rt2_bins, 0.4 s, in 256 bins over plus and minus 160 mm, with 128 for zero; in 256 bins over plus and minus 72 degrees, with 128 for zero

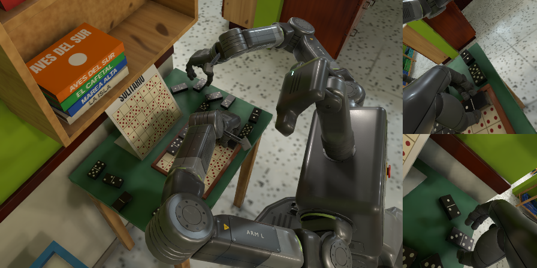R 572 -276 37, 0 0 -100, 97 -25 0, 44, tips 15 17 124, 23 77 125, 6 77 125, -10 40 66, -22 39 59. L 409 -78 30, -1 -3 -100, 22 98 -3, 23, tips 15 -27 125, 24 -64 126, 6 -65 125, -10 -43 56, -22 -42 51. Base. Camera 301 473 877, 19 -53 -83, -94 -34 0

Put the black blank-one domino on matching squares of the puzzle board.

0 128 128 124 128 128 128 156 128 131 128 128 126 128 128 126 128 128 128 128 128 128 128 128 126 126 128 128 128 233 128 128 128 128 128 128 128 128 128 128 128 128 128 128 128 128 128 128
